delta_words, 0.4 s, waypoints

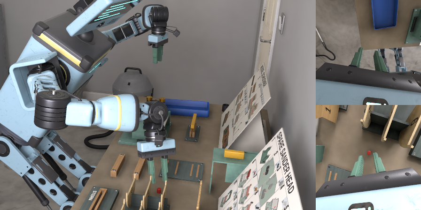R 34 710 1123, 12 94 -33, -94 -1 -35, 29. L 22 541 1867, 0 100 0, -46 0 -89, 32. Base. Camera 752, 2 38 92, 100 -4 0

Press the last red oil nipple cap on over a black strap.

R right 1 down 21 near 11 tipaway 0 L right 0 cw 1 B500500500
